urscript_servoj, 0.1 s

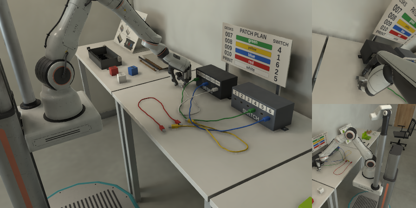R joints -17 30 109 -75 30 105, 693 124 24, 8 12 -99, 83 -56 0, 13, tips 21 42 176, 22 90 178, 9 62 106, -14 57 94, -30 55 84. Torso joints 488. Base. Camera -31 -1128 663, 36 81 -47, 89 -44 -7
servoj([-0.2993, 0.5300, 1.8951, -1.3076, 0.5175, 1.8336])
rq_move(230)
set_thumb([0.021, 0.042, 0.176])
set_index([0.022, 0.090, 0.178])
set_middle([0.009, 0.062, 0.106])
set_ring([-0.014, 0.057, 0.094])
set_little([-0.030, 0.055, 0.084])
set_torso([0.488])
set_base([0.000, 0.000, 0.0000])

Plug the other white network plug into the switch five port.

servoj([-0.2937, 0.5268, 1.8987, -1.3090, 0.5046, 1.8262])
set_index([0.021, 0.091, 0.178])
set_middle([0.008, 0.062, 0.107])
set_ring([-0.015, 0.057, 0.094])
set_base([0.000, 0.000, 0.0001])
